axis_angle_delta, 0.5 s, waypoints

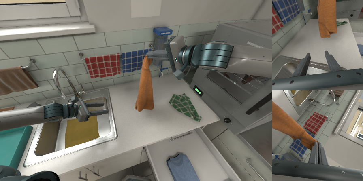R 612 12 1395, 62 71 -33, -2 44 90, 3. L 500 269 1072, 58 -58 -56, -70 -71 0, 56. Base. Head 8 45. Camera 136 13 1629, 70 10 -71, 14 -99 0

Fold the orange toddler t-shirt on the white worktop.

right position: -1.1 -0.4 0.3; rotation: -0.60 -0.68 0.42 22.9; gripper: 0.5
left position: -0.1 -1.7 1.6; rotation: -0.63 -0.69 -0.36 6.8; gripper: 6.0
base: 0.0 0.0 0.0
